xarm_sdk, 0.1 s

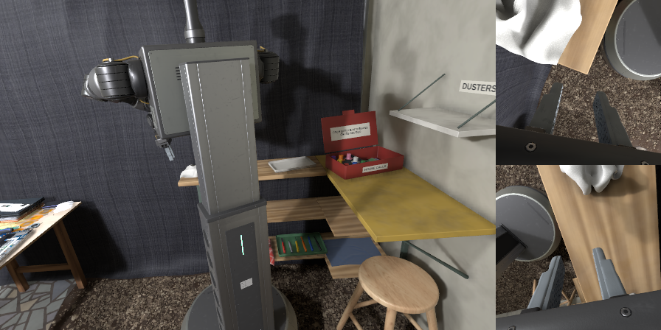R 428 -116 231, 0 0 -100, 88 -47 0, 34. L 492 101 141, -7 -18 -98, -96 28 1, 37. Base. Camera -852 238 548, 86 -36 -36, -42 -90 -8
right.set_servo_cartesian([428.3, -116.2, 231.0, -179.9, 0.0, 62.0])
right.set_gripper_position(266)
left.set_servo_cartesian([492.1, 100.5, 141.2, 179.2, -10.9, -106.1])
left.set_gripper_position(288)
base.move(0.0, 0.0, 0.0)

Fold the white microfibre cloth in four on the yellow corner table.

left.set_servo_cartesian([513.0, 95.0, 117.9, 179.7, -13.2, -110.1])
base.move(0.1, 0.0, 0.0)
